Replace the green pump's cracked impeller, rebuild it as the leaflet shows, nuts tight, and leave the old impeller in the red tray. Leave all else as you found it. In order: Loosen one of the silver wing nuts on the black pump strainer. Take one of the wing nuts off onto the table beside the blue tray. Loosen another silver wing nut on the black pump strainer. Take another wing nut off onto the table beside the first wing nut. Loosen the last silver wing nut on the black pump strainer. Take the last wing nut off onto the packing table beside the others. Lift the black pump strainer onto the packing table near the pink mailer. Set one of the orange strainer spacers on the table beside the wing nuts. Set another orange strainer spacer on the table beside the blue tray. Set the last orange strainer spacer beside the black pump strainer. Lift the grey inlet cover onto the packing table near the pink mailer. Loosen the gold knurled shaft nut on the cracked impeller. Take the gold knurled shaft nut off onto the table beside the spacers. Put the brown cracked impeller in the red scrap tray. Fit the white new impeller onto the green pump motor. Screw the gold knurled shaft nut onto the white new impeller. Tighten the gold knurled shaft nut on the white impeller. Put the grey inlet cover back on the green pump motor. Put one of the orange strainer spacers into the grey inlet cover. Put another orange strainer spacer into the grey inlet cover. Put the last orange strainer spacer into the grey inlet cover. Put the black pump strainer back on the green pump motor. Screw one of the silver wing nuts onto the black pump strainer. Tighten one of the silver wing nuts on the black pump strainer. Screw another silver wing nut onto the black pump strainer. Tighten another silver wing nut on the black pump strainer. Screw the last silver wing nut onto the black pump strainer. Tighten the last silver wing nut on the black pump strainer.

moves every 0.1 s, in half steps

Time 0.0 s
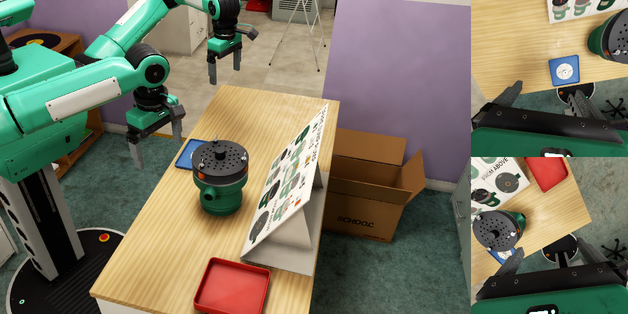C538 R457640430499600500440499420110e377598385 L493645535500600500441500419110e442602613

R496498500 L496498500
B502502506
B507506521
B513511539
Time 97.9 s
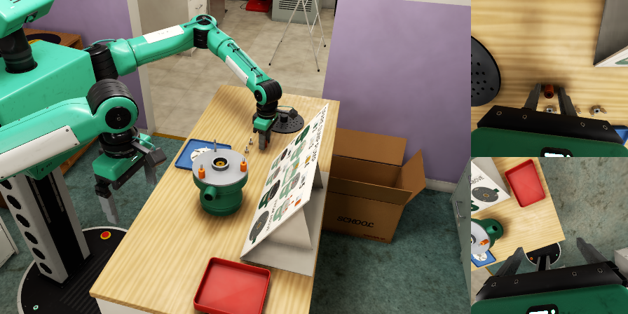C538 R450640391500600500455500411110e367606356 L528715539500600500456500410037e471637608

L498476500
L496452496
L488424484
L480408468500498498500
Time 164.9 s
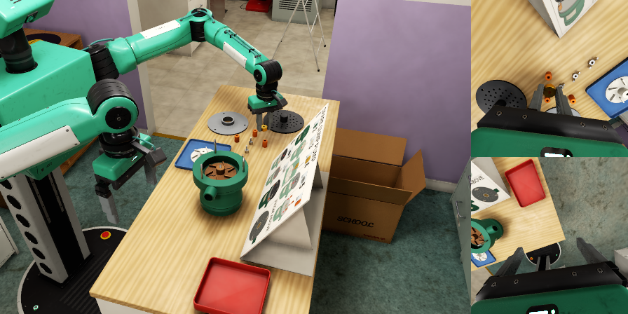C538 R450640392500600500455500411110e367606356 L527700542499600499404499471025e468632612

L528578568500560500500
L518568546502536500500
L508552524502514498500
L502536508500504498500
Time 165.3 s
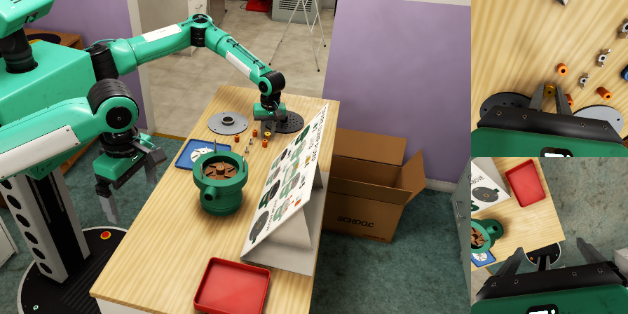C538 R450640392500600500455500411110e367606356 L531714551499600500400499493025e467638614

L498520502
L498508498
L496504498
hold
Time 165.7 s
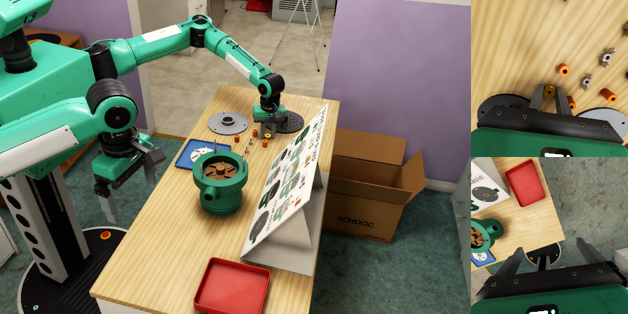C538 R450640392500600500455500410110e367606356 L532715551500600500400500493025e467639614

hold
L498498500500500500500
hold
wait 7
L498498500500500500517
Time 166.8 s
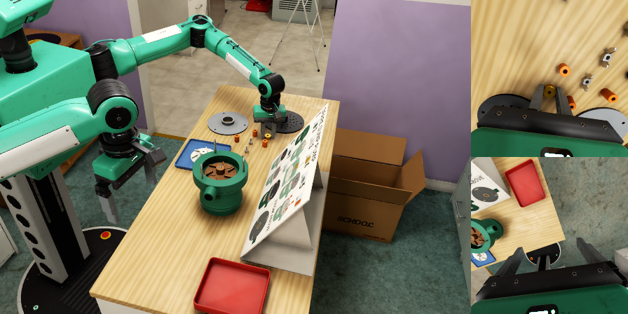C538 R450640392500600500455500411110e367606356 L532715551500600500400500493025e467639615

hold
hold
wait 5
L496496498
L496496496
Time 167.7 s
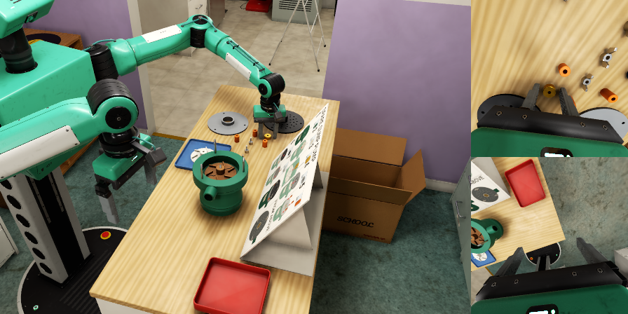C538 R450640392500600500455500411110e367606356 L532715551500600500400500493042e467639615

hold
hold
hold
R500484508500500500460 L496478500
R506472518500502500460 L496454498
